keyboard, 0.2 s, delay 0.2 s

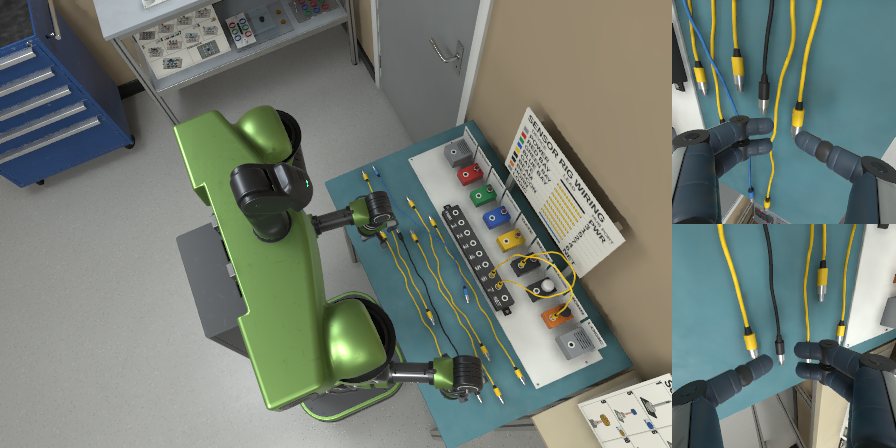R 214 1519 128, 42 90 9, 83 -42 36, 20, tips 0 -19 129, 12 18 130, -12 18 130. L -11 1540 621, 32 92 21, -85 37 -36, 20, tips 0 19 129, 12 -18 131, -12 -18 130. Base. Camera 2434, -10 92 39, 99 11 0

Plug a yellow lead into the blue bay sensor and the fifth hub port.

R> a1 f5 s1 j1 L> x1
